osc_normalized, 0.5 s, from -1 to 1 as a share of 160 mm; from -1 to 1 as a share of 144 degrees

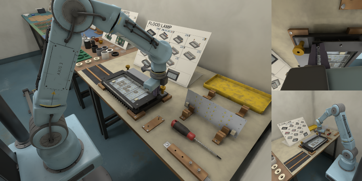R 510 -104 65, 0 -1 -100, -98 -20 0, 8. Base. Camera 99 -479 499, 48 63 -61, 78 -63 -3

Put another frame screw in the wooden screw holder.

[-0.002, -0.005, 0.068, 0.000, 0.000, 0.000, 1.00, 0.000, 0.000, 0.000]
